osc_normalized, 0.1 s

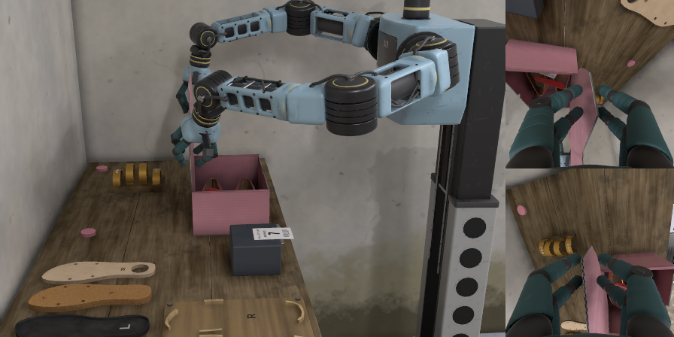R 618 -311 248, 17 -5 -98, -98 8 -18, 23, tips 19 -20 131, 19 19 131, -19 18 131, -19 -18 131. L 587 133 243, 30 -51 -80, 94 32 14, 21, tips 18 19 131, 19 -18 131, -19 -17 131, -19 18 131. Base. Camera 458 1461 677, -1 -94 -33, -100 1 0

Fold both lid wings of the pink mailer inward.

[0.000, 0.000, 0.000, 0.000, 0.000, 0.000, 0.74, 0.000, 0.006, 0.000, 0.000, -0.007, 0.000, 0.000, -0.007, 0.000, 0.000, 0.008, 0.000, 0.000, 0.000, 0.000, 0.000, 0.000, 0.000, 0.80, 0.000, -0.007, 0.000, 0.000, 0.008, 0.000, 0.000, 0.008, 0.000, 0.000, -0.008, 0.000, 0.000, 0.000, 0.000]
